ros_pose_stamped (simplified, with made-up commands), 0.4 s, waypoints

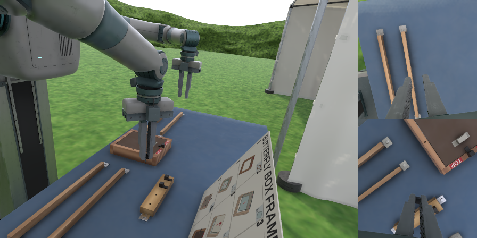R 533 -102 92, 1 0 -100, 70 71 0, 10. L 487 383 149, 0 0 -100, 100 0 0, 23. Base. Camera 769 -613 434, -26 89 -37, 94 32 10
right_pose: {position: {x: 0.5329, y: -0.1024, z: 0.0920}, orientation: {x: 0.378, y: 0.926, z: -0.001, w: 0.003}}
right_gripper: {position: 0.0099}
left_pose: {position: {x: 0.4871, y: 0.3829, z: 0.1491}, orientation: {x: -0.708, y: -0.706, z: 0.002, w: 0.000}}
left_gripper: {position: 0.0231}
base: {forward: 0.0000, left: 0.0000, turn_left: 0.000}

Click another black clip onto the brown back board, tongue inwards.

right_pose: {position: {x: 0.4637, y: -0.0344, z: 0.0863}, orientation: {x: 0.027, y: 1.000, z: 0.001, w: 0.001}}
right_gripper: {position: 0.0000}
left_pose: {position: {x: 0.4870, y: 0.3829, z: 0.1487}, orientation: {x: -0.708, y: -0.706, z: 0.002, w: 0.001}}
base: {forward: 0.0001, left: 0.0000, turn_left: 0.000}
